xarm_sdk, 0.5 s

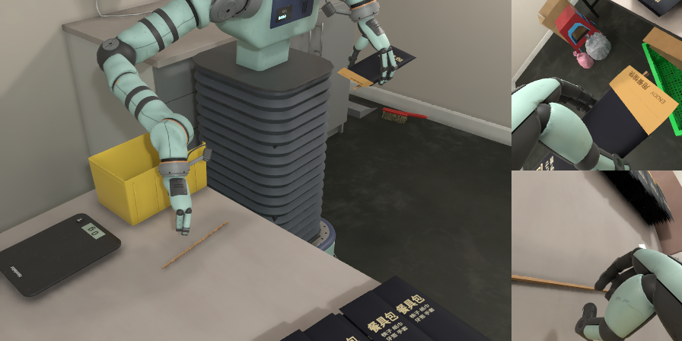R 331 -636 41, -7 -6 -100, 83 -56 -3, 10, tips 14 23 90, 15 55 92, 5 36 62. L 479 -200 306, -21 1 -98, -98 -6 21, 69, tips 13 1 104, 18 -80 106, 3 -80 105. Camera 1056 -1167 737, -59 61 -53, 73 69 -1
right.set_servo_cartesian([331.1, -635.8, 40.6, -178.5, 5.1, 56.3])
right.set_gripper_position(107)
right.move_thumb(14.2, 23.0, 90.2)
right.move_index(14.9, 55.2, 91.6)
right.move_middle(5.2, 36.2, 62.0)
left.set_servo_cartesian([478.5, -200.4, 306.3, 168.1, 1.4, -86.5])
left.set_gripper_position(723)
left.move_thumb(12.8, 1.3, 104.4)
left.move_index(18.2, -79.7, 105.7)
left.move_middle(2.7, -80.1, 105.1)

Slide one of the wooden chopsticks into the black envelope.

right.set_servo_cartesian([327.1, -642.9, 49.0, -179.7, 0.2, 77.3])
right.set_gripper_position(109)
right.move_thumb(14.7, 23.7, 90.6)
right.move_index(14.9, 55.3, 91.7)
right.move_middle(5.2, 36.1, 62.2)
left.set_servo_cartesian([478.8, -200.5, 306.2, 168.2, 1.4, -86.5])
left.set_gripper_position(567)
left.move_thumb(12.3, -3.3, 104.5)
left.move_index(17.2, -76.7, 105.7)
left.move_middle(3.7, -78.1, 105.1)
